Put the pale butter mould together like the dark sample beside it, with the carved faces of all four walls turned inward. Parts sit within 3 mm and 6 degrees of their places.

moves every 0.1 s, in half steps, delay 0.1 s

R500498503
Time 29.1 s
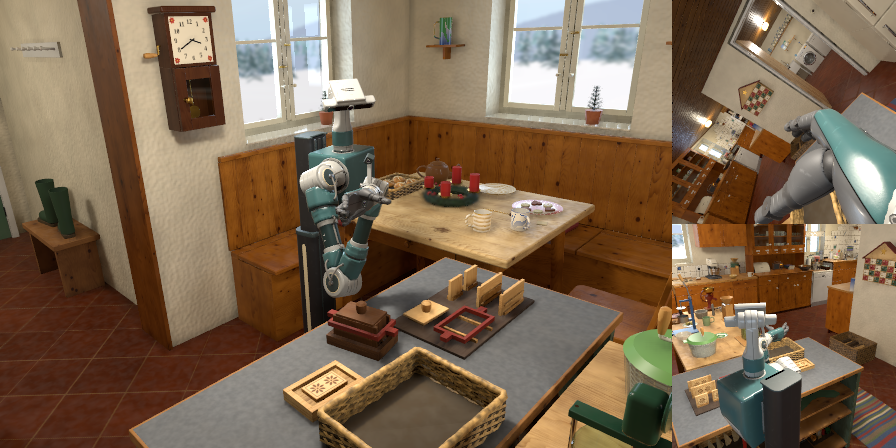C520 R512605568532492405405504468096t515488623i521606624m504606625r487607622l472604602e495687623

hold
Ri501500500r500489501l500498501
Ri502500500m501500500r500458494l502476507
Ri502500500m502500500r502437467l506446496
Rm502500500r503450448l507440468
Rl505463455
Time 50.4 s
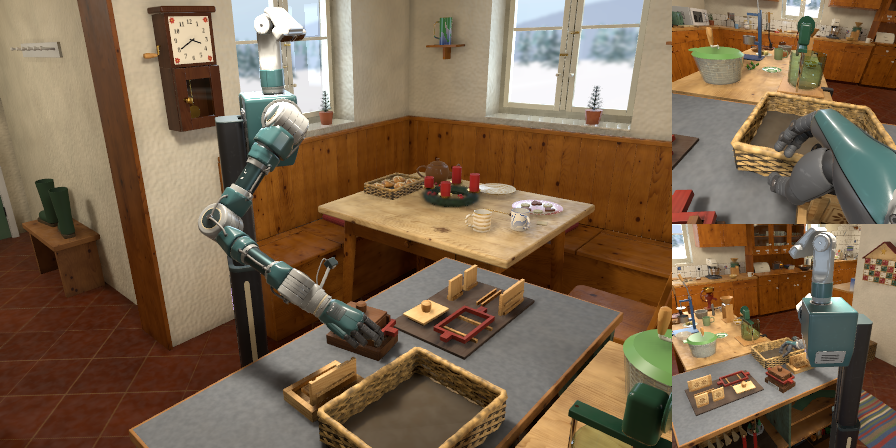C520 R518674525559579515556473422027t515526624i524567625m506568625r490541566l479539559e414623589

R586498571489502488500
R588498570490502490500
R588500570491502491500e574564578
R586500571491500494500
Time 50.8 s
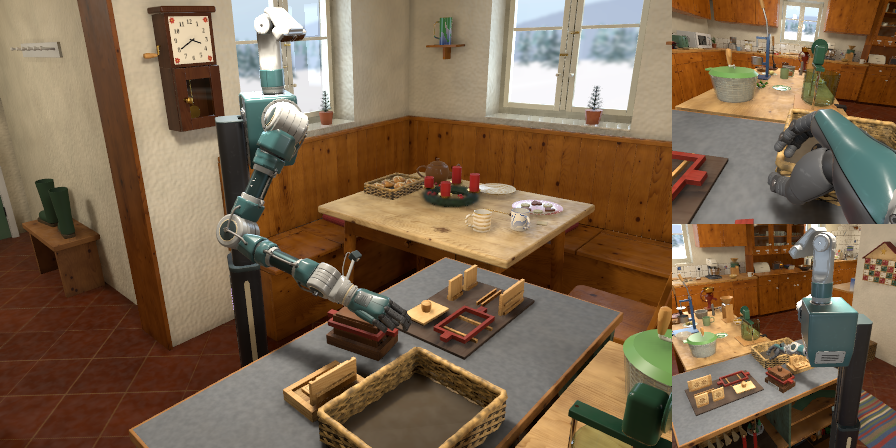C520 R536673540566575508552462423027t515526624i524567625m506568625r490541566l479539559e426636603

R586500571493500497500
R587500568494500499500
R587500568495500504500e579524554
R587498568496498505500e570516538
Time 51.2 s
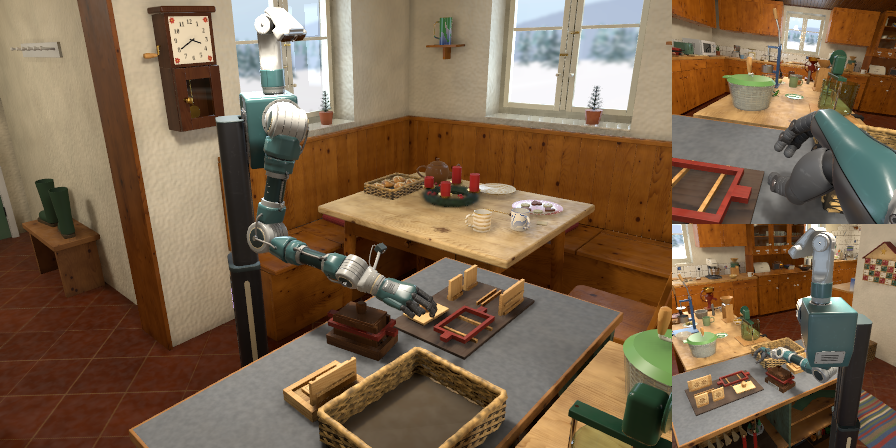C520 R555674554566575504552459425027t515526624i524567625m506568625r490541566l479539559e444643618

R585498569497498507500e569512534
R584498568499498508500e571508530
R585496567498498511500e572504524
R587496568501496514500e572500514
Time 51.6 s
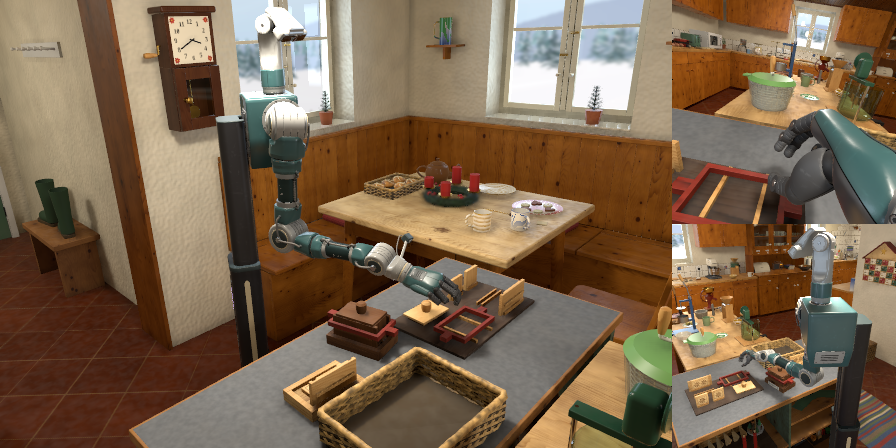C520 R576673570560579505556462426027t515526624i524567625m506568625r490541566l479539559e459645625

R585496567500496517500e574498503
R584498565501496519500e573494492
R584498565504496522500e578490478
R584496565505496524500e583484464
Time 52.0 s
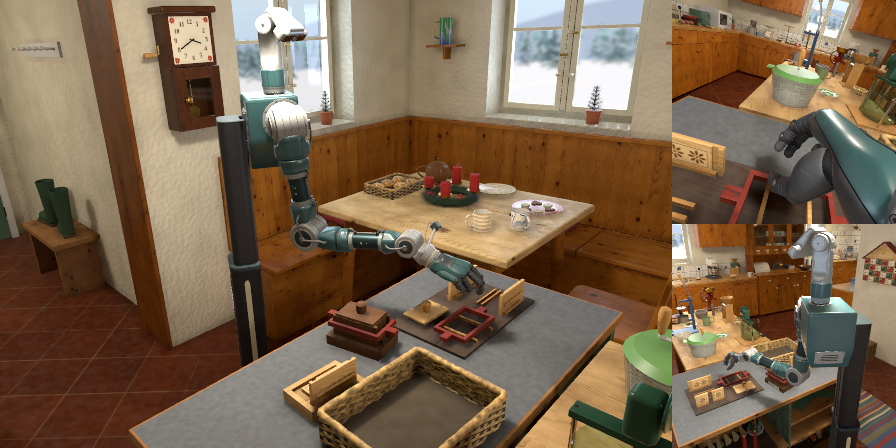C520 R593674582550587508562471427027t515526624i524567625m506568625r490541566l479539559e475644624

R586496564506494525500e590478454
R586498564507494527500e600466450
R581500560508494529500e605456451
R572502554508494529500e604448474
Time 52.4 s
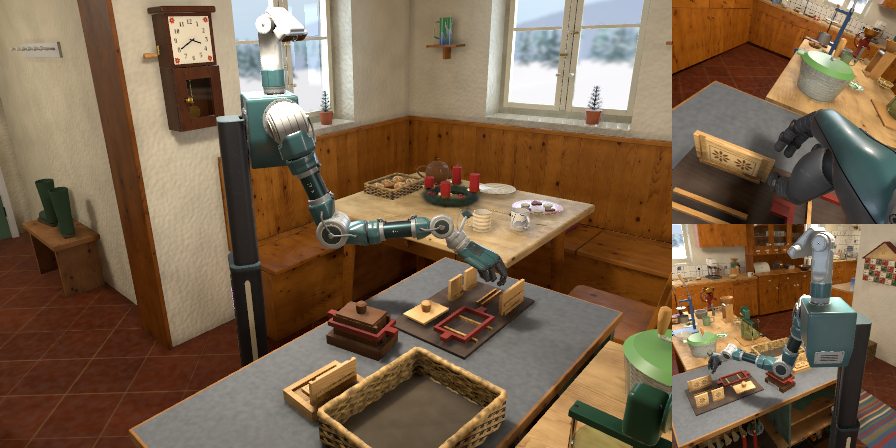C520 R613675597528595514569490429027t515526624i524567625m506568625r490541566l479539559e496637615

R552502541506496523500e585454498
R533502528505496514500
R515502517503498508500
R504502509
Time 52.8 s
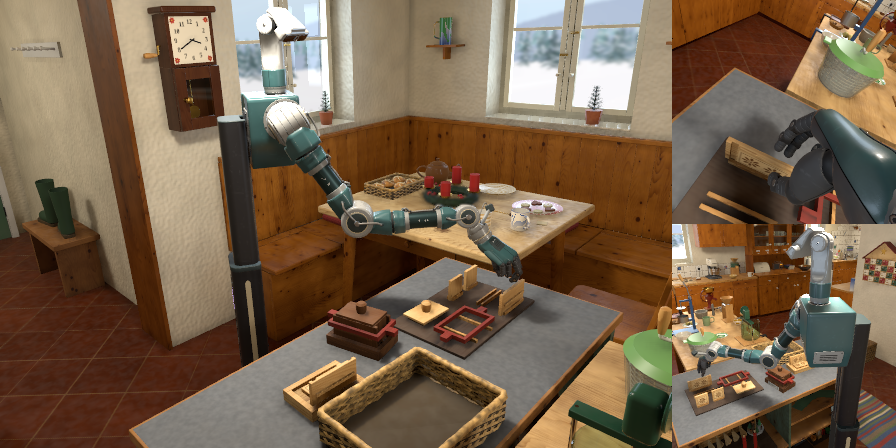C520 R620676602518597518571500429027t515526624i524567625m506568625r490541566l479539559e509630615

hold
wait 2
R498498501
hold
R505512496
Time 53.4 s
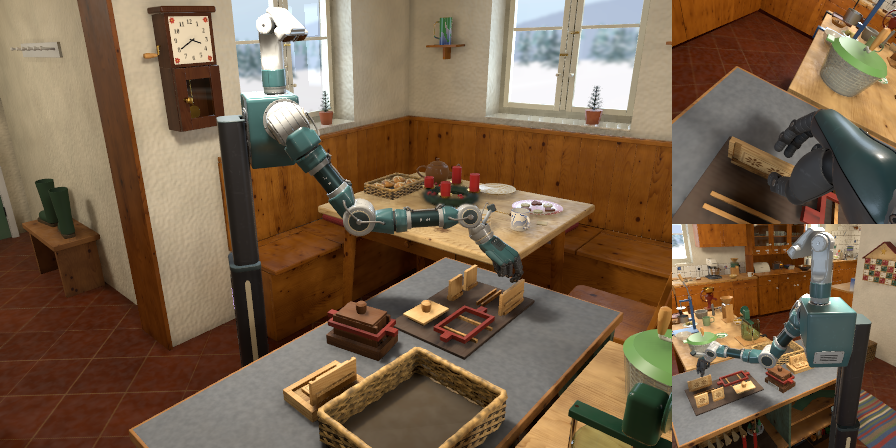C520 R620677602519597518571500430027t515526624i524567625m506568625r490541566l479539559e509630615

R515528489
R516536488
R514536492500500500500
R510534500
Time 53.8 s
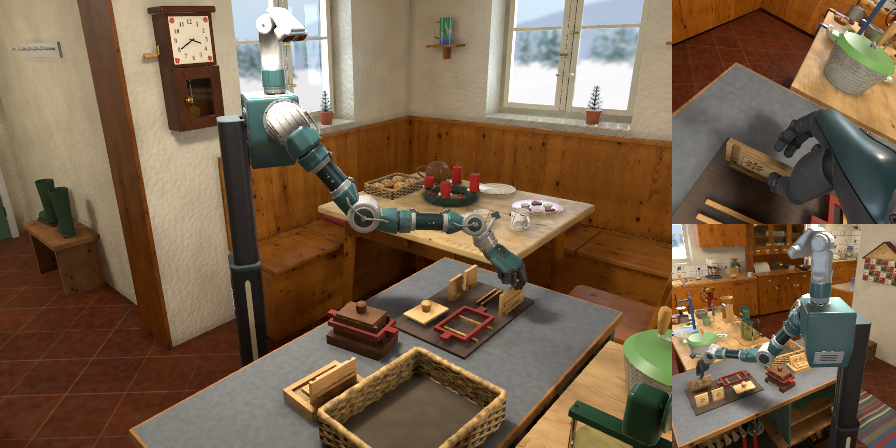C520 R623684600518597518571500430027t515526624i524567625m506568625r490541566l479539559e514626615

R505530506t500501500i500499500m500498500
R499520506t500504500i500496500m500495500
R498508504
Rt500504500i500496500m500495500
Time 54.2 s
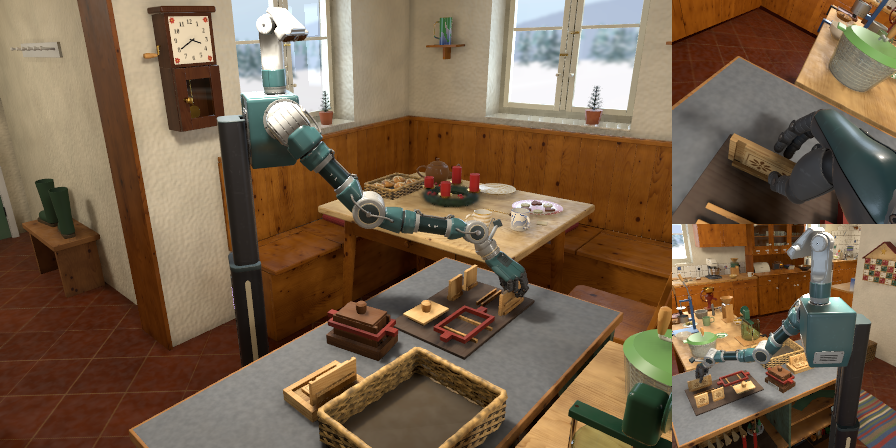C520 R625689601518597518571500430020t515529624i524564625m506564625r490541566l479539559e516624615

R496500501t500503500i500496500m500495500
Rt500503500i500496500m500495500
Rt500503500i500495500m500495500
Rt499504500i500495500m500495500
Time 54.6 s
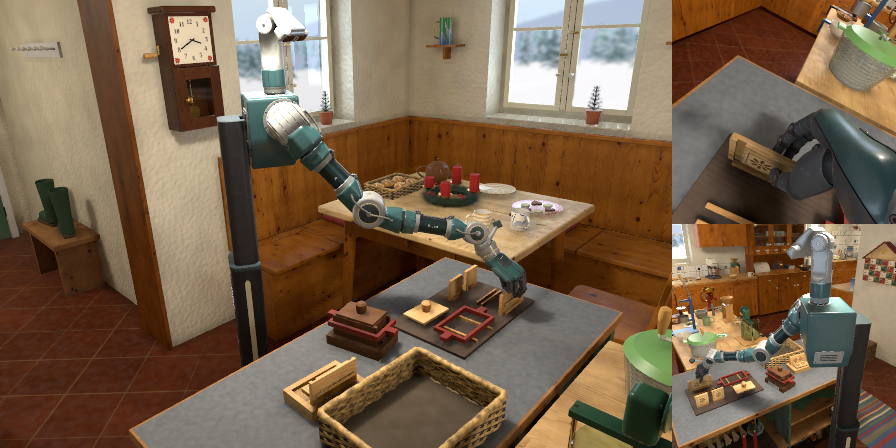C520 R625689601518597518571500430011t516533624i524559625m506558625r490541566l479539559e516624615

Ri500495500m500495500
Rt500499500i500495500m500499500
Rt500501500i499499500m500498499
Rt501507498i499499499m500497498
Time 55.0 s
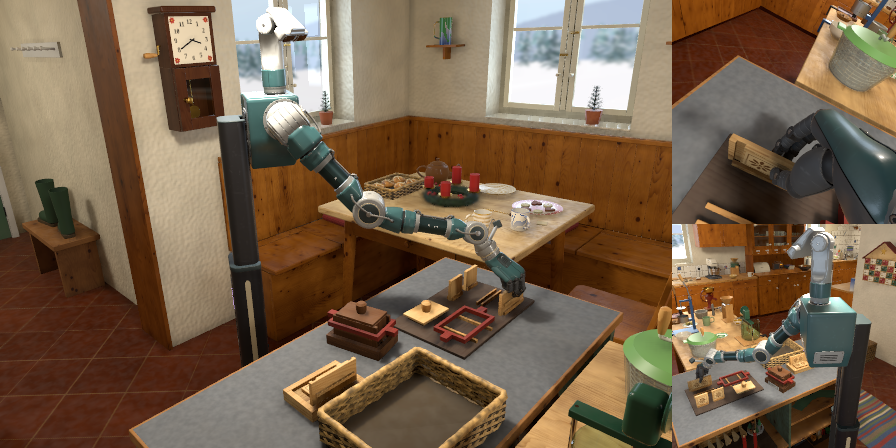C520 R625689601518597518571500430008t515532625i524555626m506556626r490541566l479539559e516624615

R493498500t501512497i499498499m500495498r500500497l501500498
Rt501513496i499495498m500494497
Rr500500497l501500497
Ri499494498m499493497r500500497l501500497
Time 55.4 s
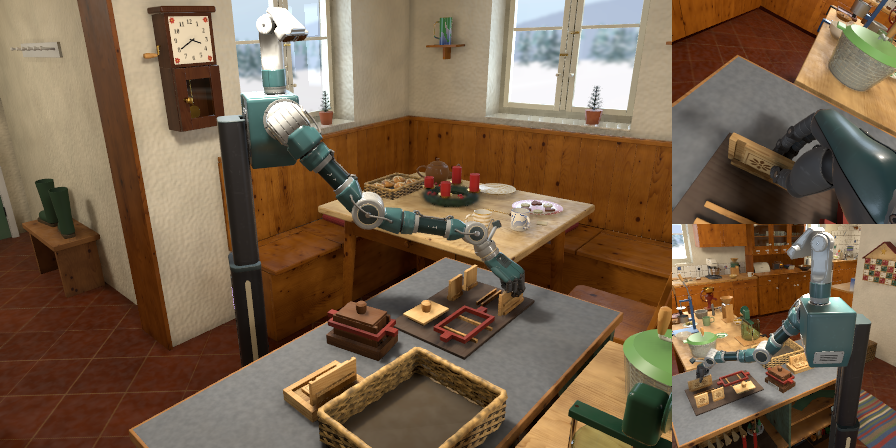C520 R624689601518597518571500430006t515535624i524556625m507556625r490541563l479539557e516625615

hold
R498492501r500500497l500500498
R496472501r500500497l500500498
R490446497500498500500
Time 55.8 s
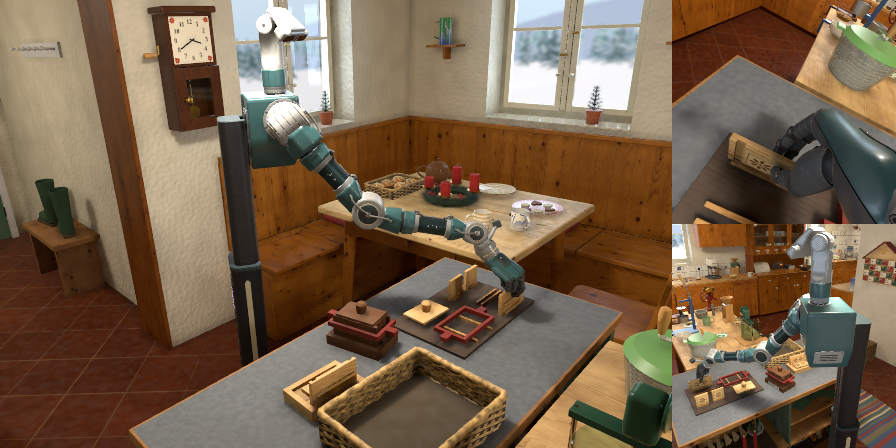C520 R624687600518597518571500430006t515535624i524555625m506555626r491540559l479539554e515625615

R475426486500486500500r499501498l500501498
R456420473500474500500
R433432459502462499500
R420448452502452499500t500512496r500501499l500501499
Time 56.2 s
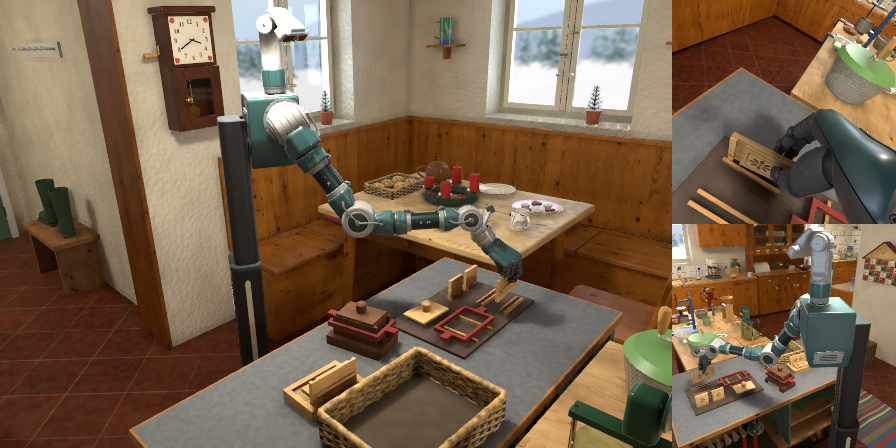C520 R615672596515597521582500443006t515535624i524555625m506555626r490541557l479540552e504631607

R414462449500446500500
R411470449500444500500
R410478447502444499500r500501499l500501499
R410482447503444500500
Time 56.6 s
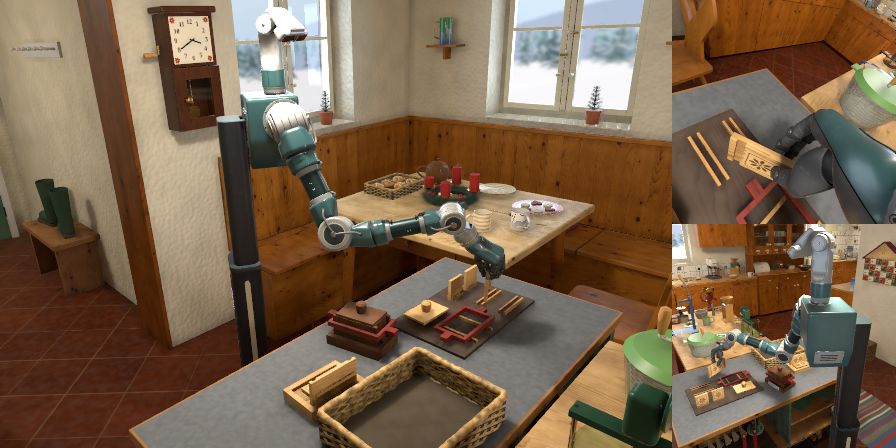C520 R596666585505597525598500480005t515535624i524555625m506555626r490542557l478541551e488632587

R407486447503444500500
R407490447502444499500
R407492447502444499500
R408494448502444499500
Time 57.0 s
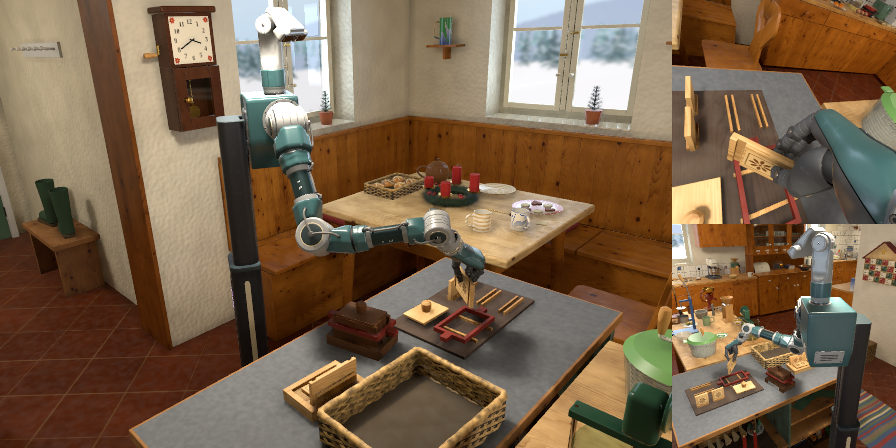C520 R576664574495597525598500521005t515535624i524555625m506555626r490543556l478542551e476627572

R408496448500442500500
R407498447500442500500
R407498447501444502500
R405498448501444502500
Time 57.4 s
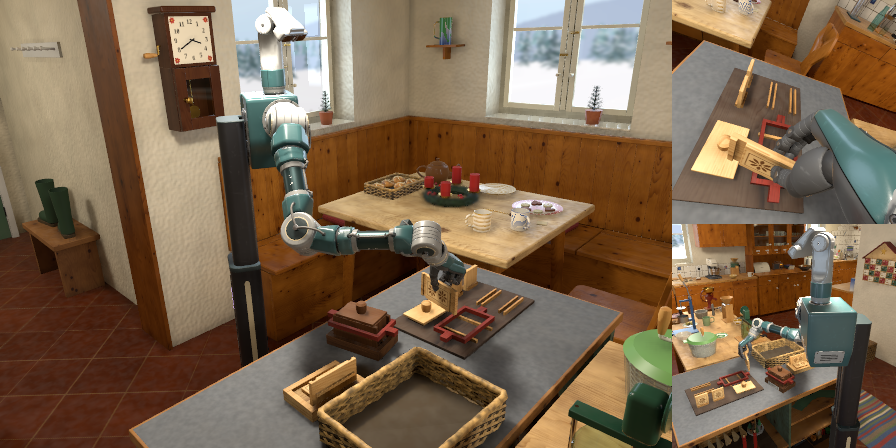C520 R556664562485597520580500560005t515535624i524555625m506555626r490543556l478542551e470620563

R406498449500444500500
R406500449500444500500
R405500448501444502500
R405498448501444502500
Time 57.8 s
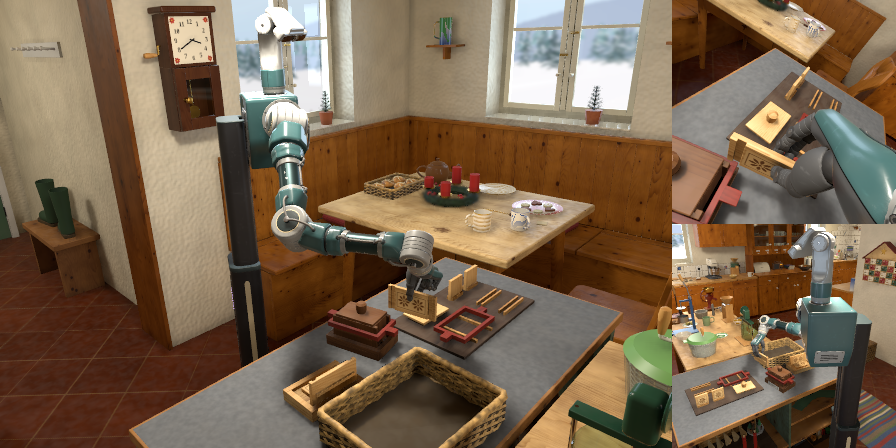C520 R534664550477597511544500590005t515535624i524555625m506555626r490543556l478542551e465613557

R405498448500444500500e482444459
R404500449500444500500e478424449
R404502449498444501500e482418451
R405504451498444501500e485424462
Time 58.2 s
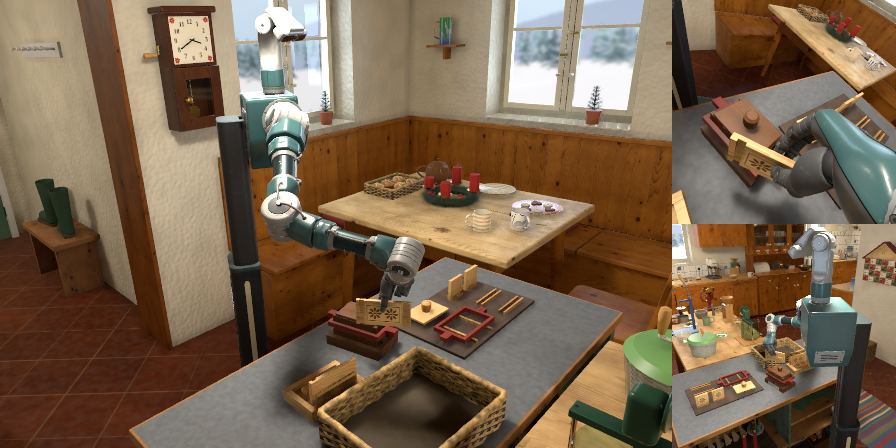C520 R516664539475597502509500600005t515535624i524555625m506555626r490543556l478542551e459599547

R406506452498444501500e484444475
R406510452498446501500e479466485
R407514454500446500500e474476492
R407518454500446500500
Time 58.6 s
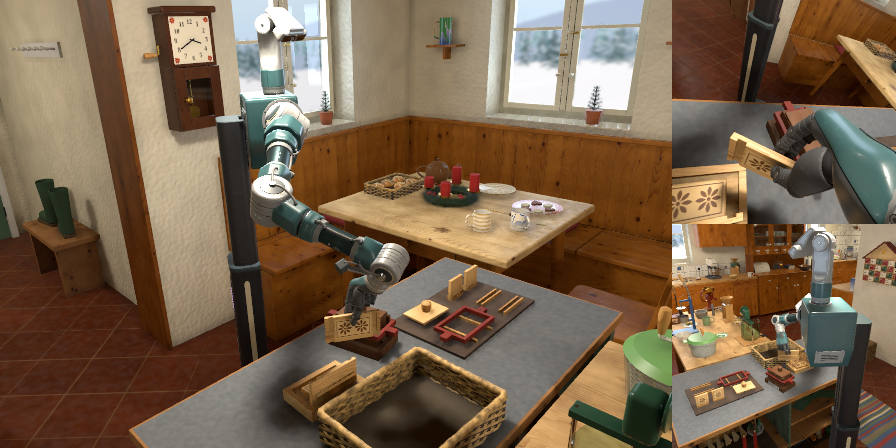C520 R496667528476597491468500595005t515535624i524555625m506555626r490543556l478542551e453590544

R408526455498446501500
R416534460498450501500e475500503
R436540470498462501500
R459540481498476501500
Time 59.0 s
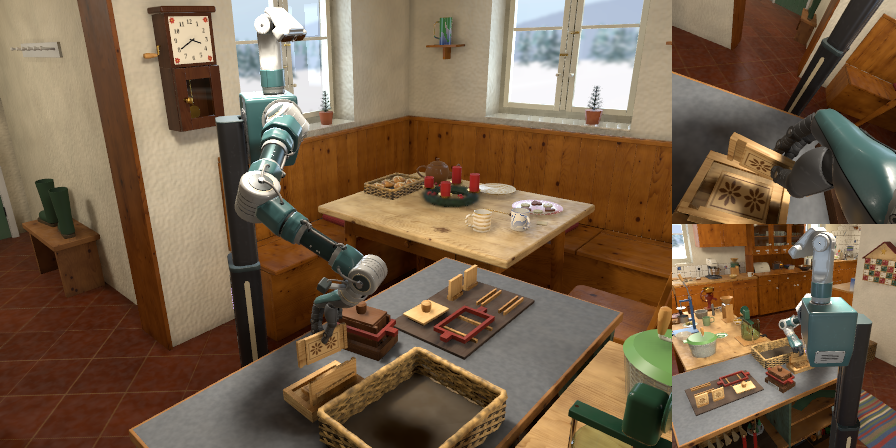C520 R478675518480597483435500576005t515535624i524556625m506555626r490543556l478542551e446589544

R479532491498488501500
R493520497500494500500
R498510501
R500504503
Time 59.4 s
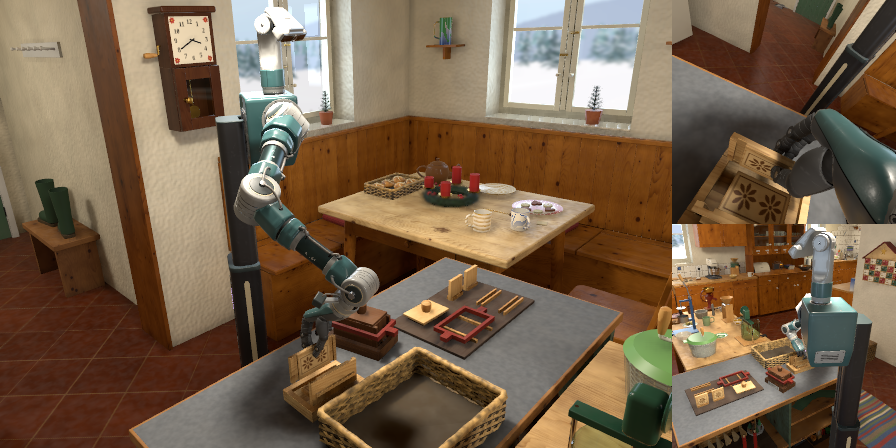C520 R476679517481597482432500573005t515535624i524556625m506555626r490543556l478542551e447590545

R501502504
hold
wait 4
R502498503
hold
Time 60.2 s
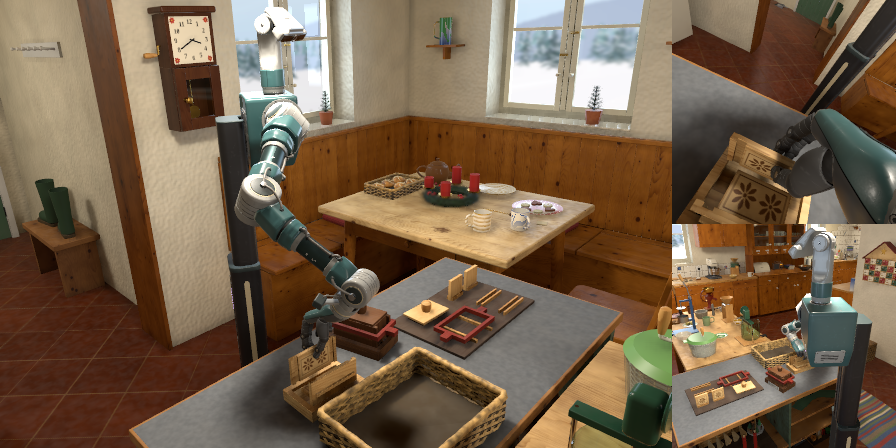C520 R477680517481597482432500574005t515535624i524556625m506555626r490543556l478542551e447591545

R501498504
hold
hold
Rt500511497m500494497
R500502503
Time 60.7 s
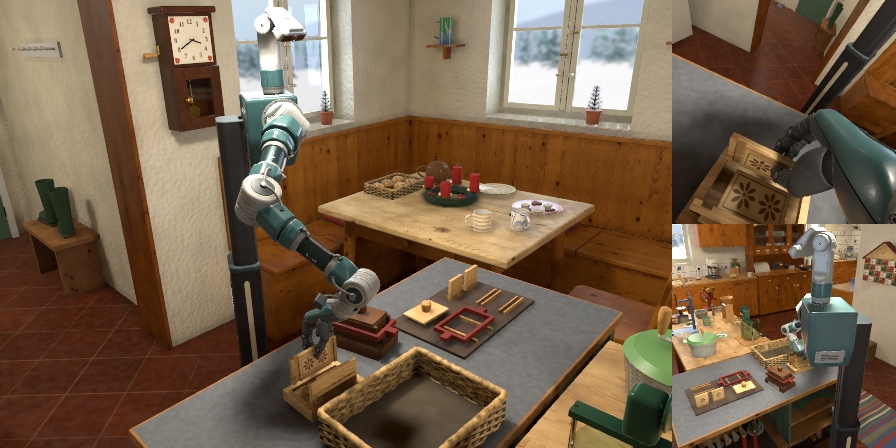C520 R477680517481597482432500574005t515535624i524555625m506555626r490543556l478542551e447591545

R501508502
R501510502501500502500
R501510502
R501508502501500502500
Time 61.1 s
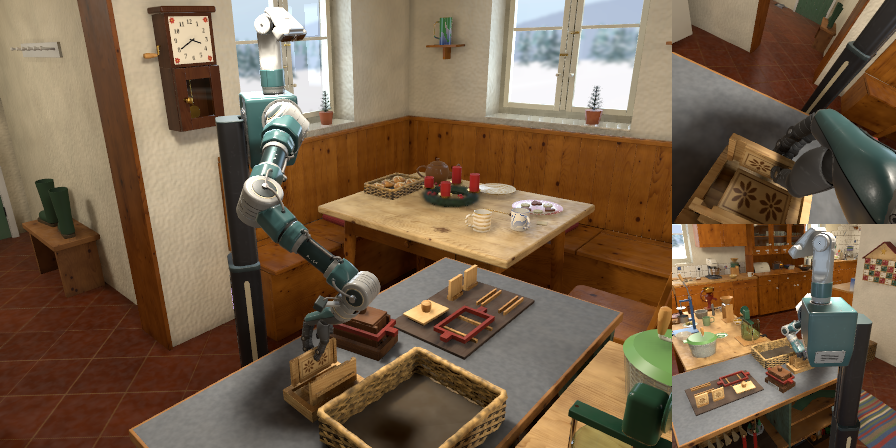C520 R477682517480596483432499574006t515535624i524555625m507555626r490543556l478542551e449592545

R500508503
R501510504
R501510504
R500510503
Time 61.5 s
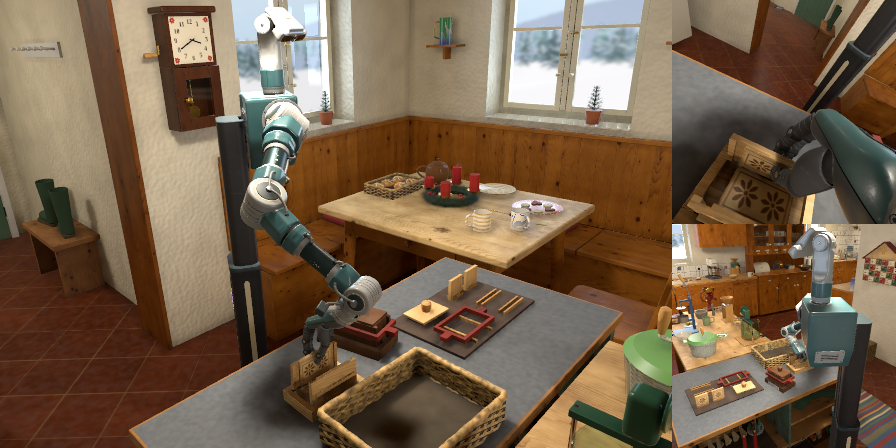C520 R477684517479596483432498574006t515535624i524555625m507555626r490543556l478542551e451594546

R500510503
R500510503
R500506503
R500502503
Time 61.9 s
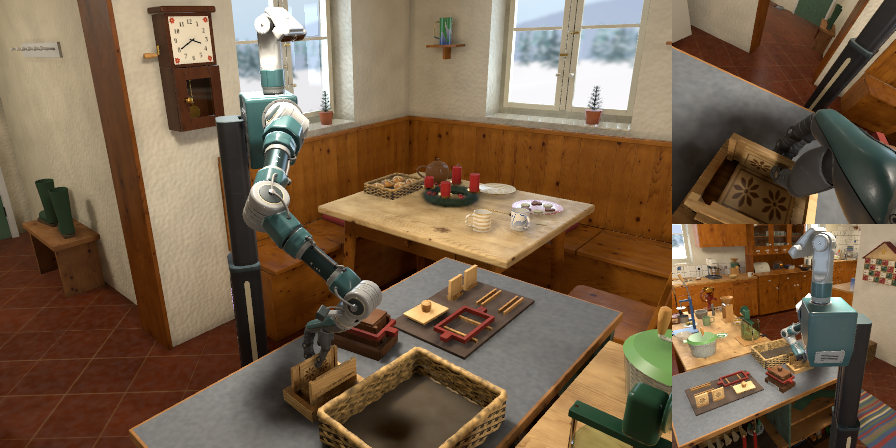C520 R477687517479596483432498574006t515535624i524555625m507555626r490543556l478542551e452596546

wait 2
Rt500508498i499497499m499496499
Rt500502500i500499500m500499500
R500498503t500499500i500501500m500501500
R500496503t500499500i500501500
Rt500498500i500502500m500502500
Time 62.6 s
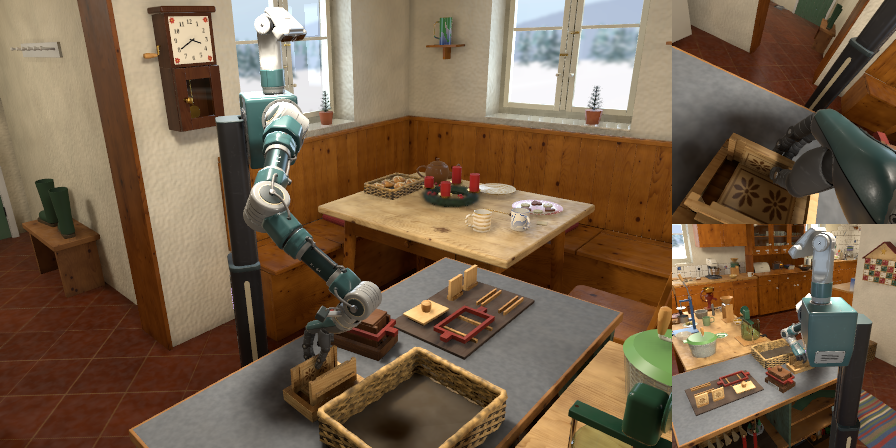C520 R477687517479596483432498574009t515533625i524557626m507557626r490543556l478542551e452596546

Rt500498500i500503500m500503500
Rt500494500i500507500m500508500r500499502l500499501
Ri500508500m500509500r500499504l500498504
Rl500499503
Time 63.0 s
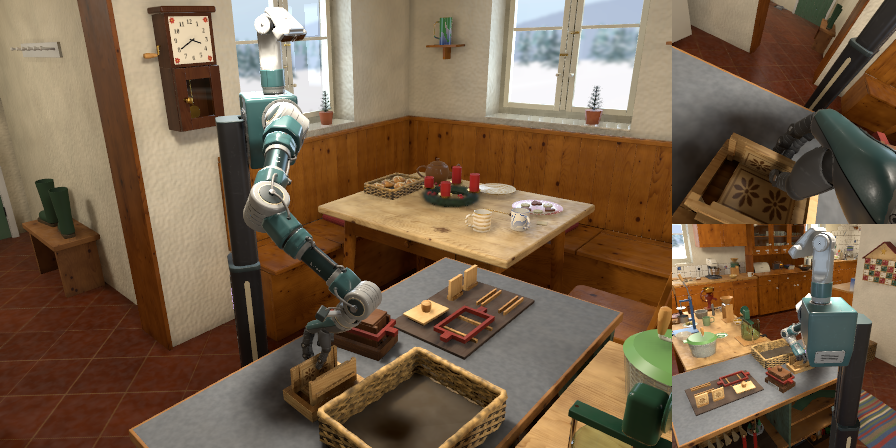C520 R477687517479596483432498574021t515528625i524563626m507564626r490542558l478541552e452596546

Rm500502500r500499506l501499505
hold
R500478503r500499505l500500503
R500452503500502500500t500501500r500500502l500500502
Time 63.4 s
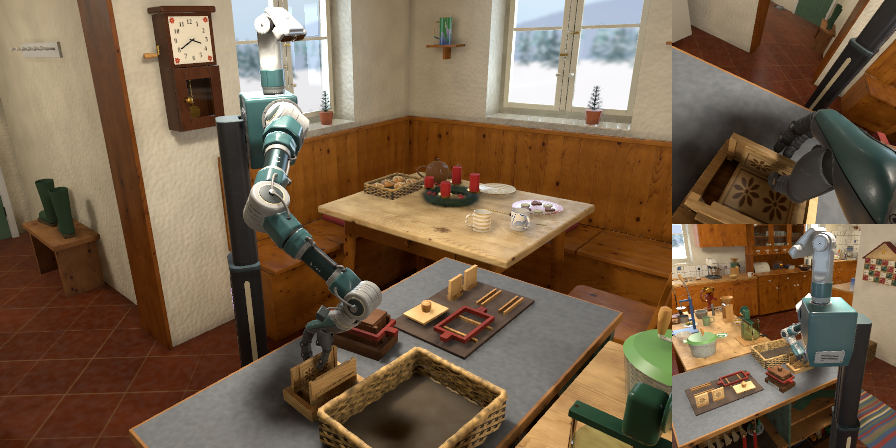C520 R477685517480596483432498574024t515527625i524566626m507566626r490540564l478540557e451595546

R515436517500514503500t500499500i500502500m500502500r500500502
R537434540500528503500
R557446558498542501500l501500501
R569462568500550503500
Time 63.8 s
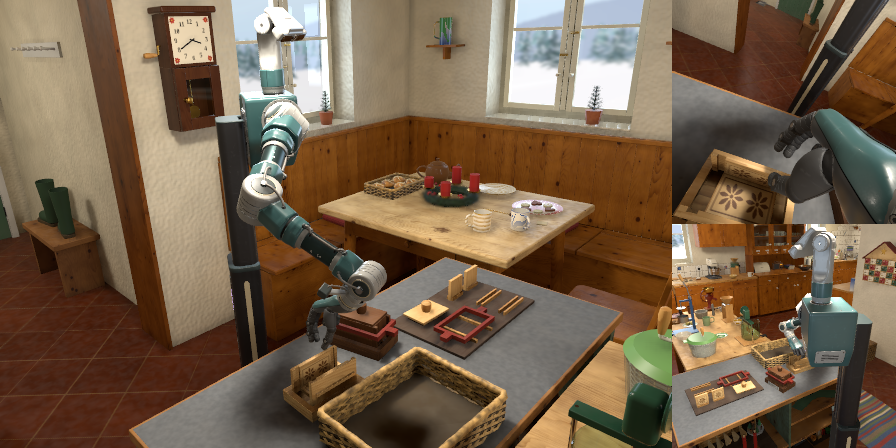C520 R486671526475596488452499587027t515526625i524568626m507568626r490540566l479539559e448591545

R576476574501554502500e522524506
R577482575501556502500e519526509
R574488575500558503500e514530512
R574490575500558503500
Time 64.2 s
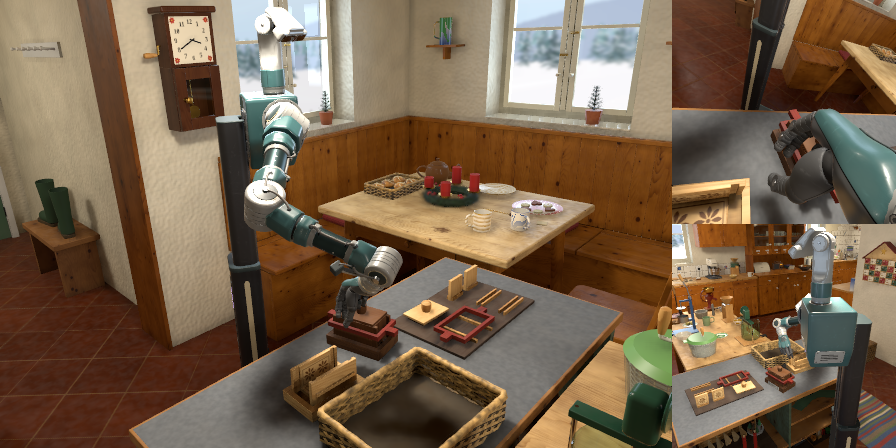C520 R500668540471596497486499599027t515526625i524568626m507568626r490540566l479540559e451596546

R574494575501556502500
R575496576501556502500
R574498575501556502500
R574498575500558500500
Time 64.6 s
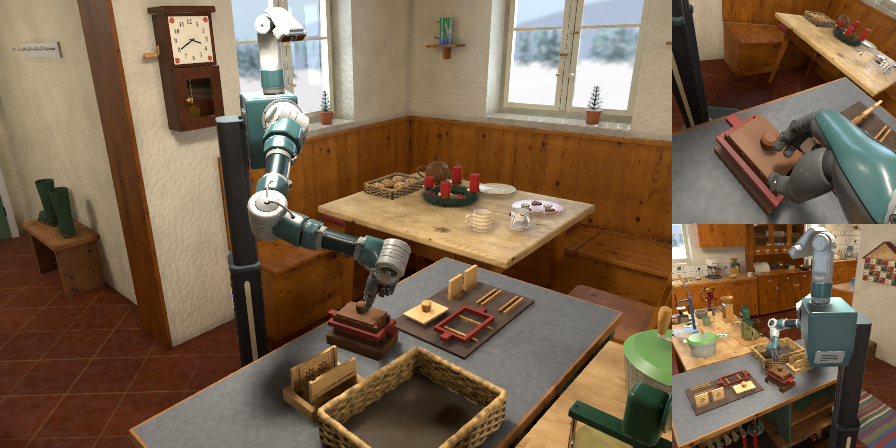C520 R516667556470595510527499596027t515526625i524568626m507568626r490540566l479540559e452604550

R572500576500558500500
R572500576501558502500e498530521
R574500575501558502500
R574500575501556502500
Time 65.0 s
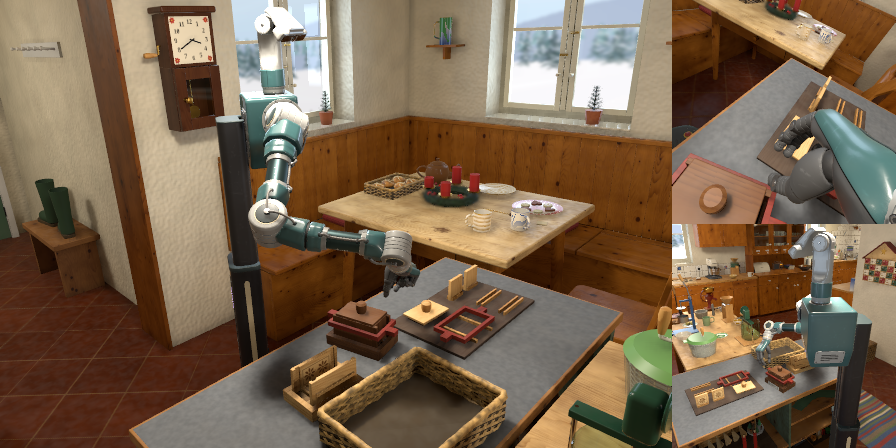C520 R532667572475594522565500576027t515526625i524568626m507568626r490540566l479540559e452611555

R572502576500556500500
R572502576500558500500
R570502575500558500500
R571502577500558500500
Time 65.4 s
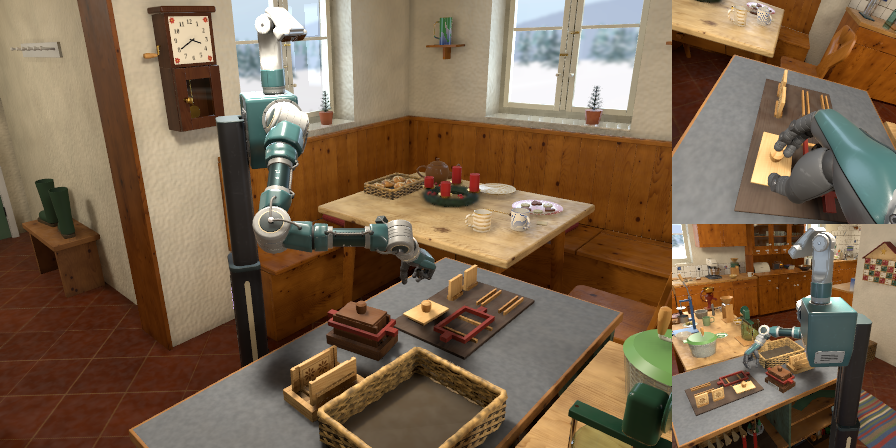C520 R550667590487594531593501538027t515526625i524568626m507568626r490540566l479540559e453617560

R571502577502556499500e524548547
R572502579502556499500e529560563
R572504579502556499500e536566580
R570504580500556500500e542568598
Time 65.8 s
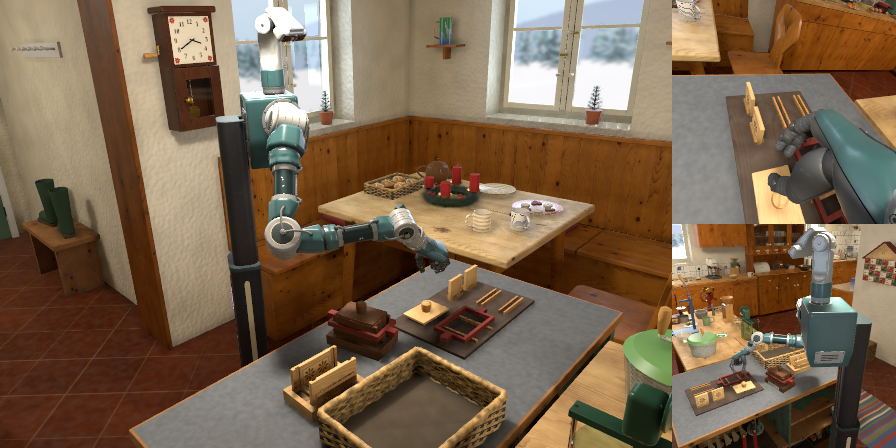C520 R565667605499593536600500502027t515526625i524568626m507568626r490540566l479540559e460629573

R570506580500556500500
R572508581499558498500
R570510583499556498500
R569514581500556500500e563526620
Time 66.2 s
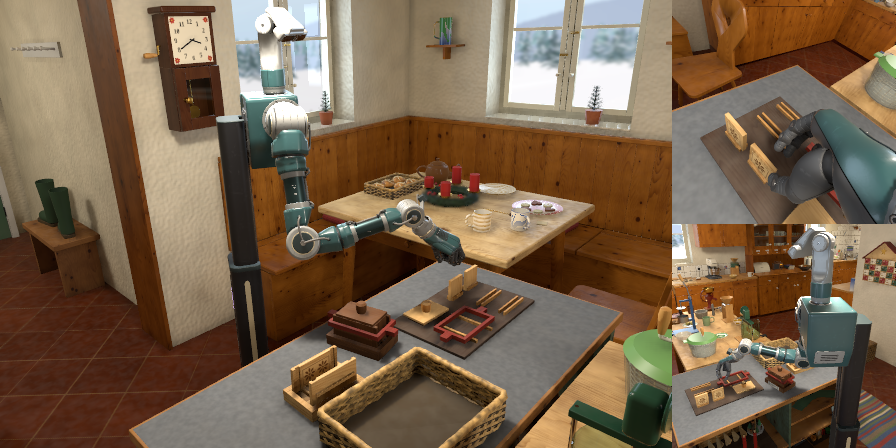C520 R581669621514593534592500461027t515526625i524568626m507568626r490540566l479540559e471642600

R564518575500552500500e564506585
R555524566499546498500e562496561
R540524548499534498500e548492539
R521522529499520498500e530494520
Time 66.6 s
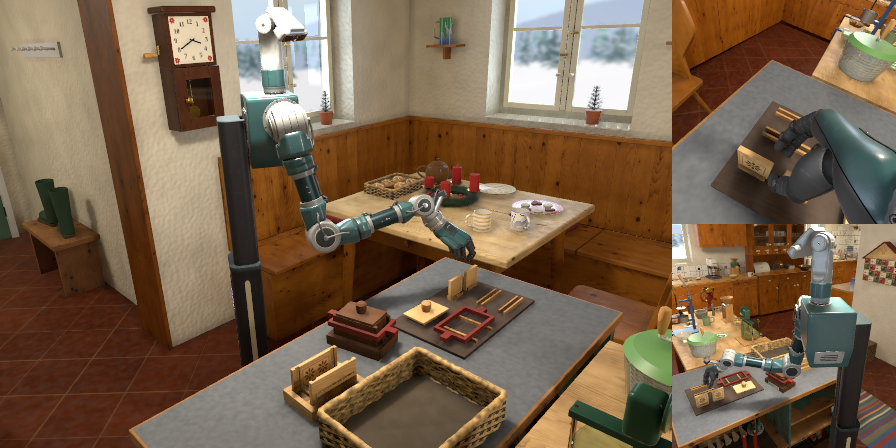C520 R594674634525593528574501433027t515526625i524568626m507568626r490540566l479540559e483642615

R507516513499510498500e517496503
R499510506e510496490
Re507496490
R498500501
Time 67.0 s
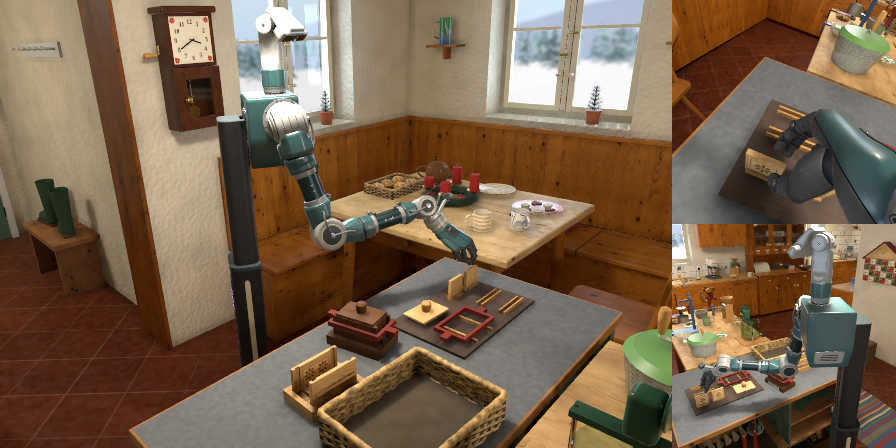C520 R595676635527593526571500429027t515526625i524568626m507568626r490540566l479540559e485641614

hold
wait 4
R496498501
hold
hold
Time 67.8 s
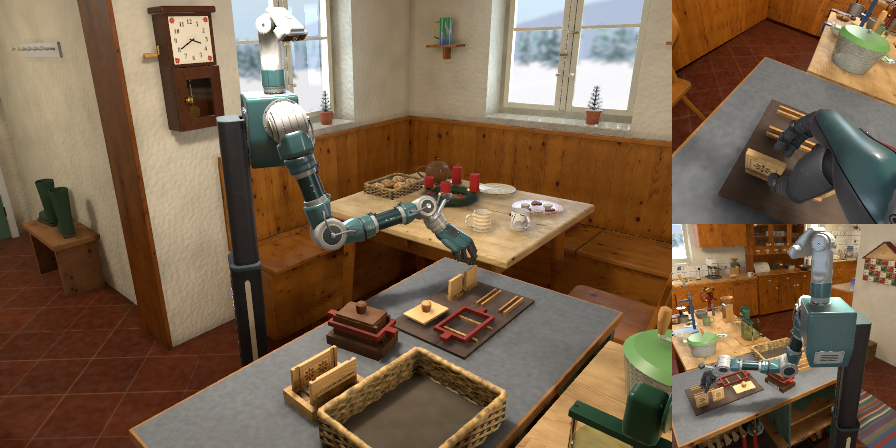C520 R595676636527593527571500429027t515526625i524568626m507568626r490540566l479540559e485641614

R510516497e518494487
R522534496e529488479
R524538500e529490489
R518536504
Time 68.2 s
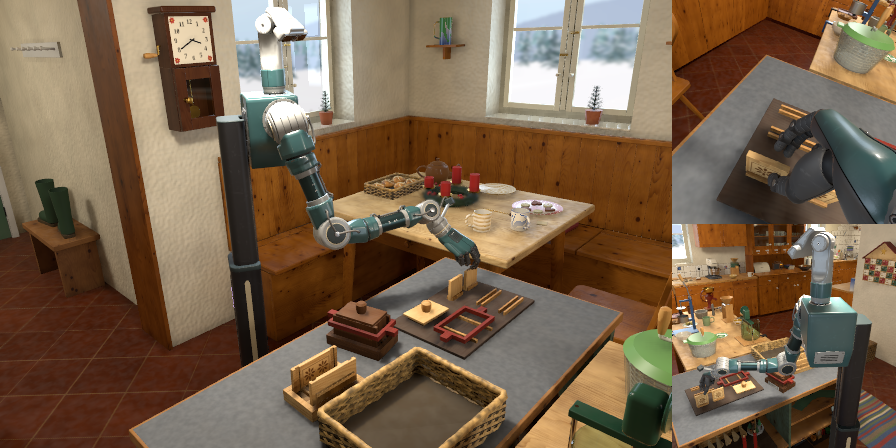C520 R599682635527593527571500429027t515526625i524568626m507568626r490540566l479540559e489639611

R510532507
R505528511t500505500i500496500m500496500
R503516508t500507500i500494500m500493500
R500506503i500494499m500493499
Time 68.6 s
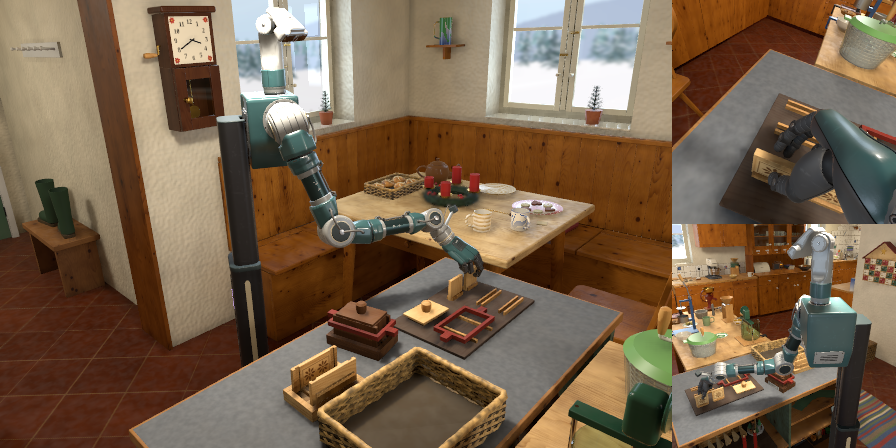C520 R601688636527593527571500429017t515531625i524563626m507563626r490540566l479540559e492639614

R498502501t500506499i500493499m500493499
Rt500506500i500494500m500494500
R497500502t500505500m500495500
Rt501500500i500495500
